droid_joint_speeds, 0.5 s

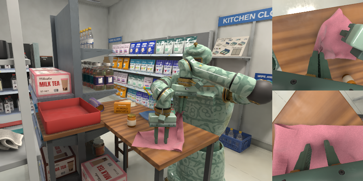R joints 118 -24 -91 23 -123 114 -41, 645 100 16, 0 -1 -100, 77 -64 1, 30. L joints 125 32 -76 109 149 -131 8, 517 112 130, 11 -1 -99, 86 -49 10, 2. Torso joints 107. Base. Camera 1176 509 374, -67 -72 -20, -74 68 2

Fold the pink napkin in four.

[-0.02, 0.05, 0.01, 0.10, 0.00, -0.04, 0.08, 0.75, 0.00, 0.00, 0.00, 0.00, 0.00, 0.00, 0.00, 0.99, 0.000, 0.000, 0.000, 0.000]
